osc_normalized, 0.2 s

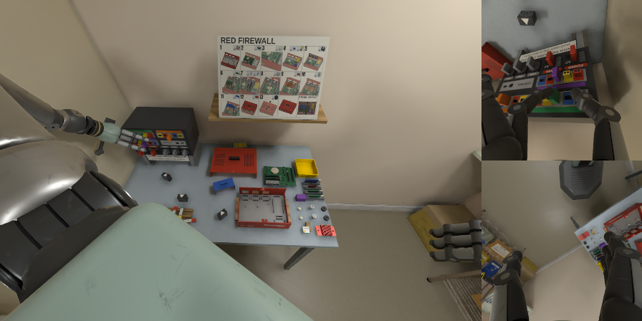R 382 -271 1329, 0 0 -100, 0 100 0, 126, tips 0 -75 145, 23 74 147, 0 74 147, -23 74 147. L 325 783 1111, 57 9 -82, -15 99 0, 27, tips 0 24 146, 23 -102 129, 0 -21 147, -23 -102 129. Base. Camera 114 43 1656, 54 36 -76, 56 -83 0

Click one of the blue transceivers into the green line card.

[0.018, 0.009, -0.003, -0.002, 0.004, 0.000, -1.00, 0.000, 0.000, 0.000, 0.000, 0.000, 0.000, 0.000, 0.000, 0.000, 0.000, 0.000, 0.000, -0.153, -0.174, -0.056, -0.004, 0.009, 0.050, 0.37, 0.000, 0.008, 0.003, 0.000, 0.000, 0.000, 0.000, 0.000, 0.000, 0.000, 0.000, 0.000, 0.004, 0.002, -0.001]
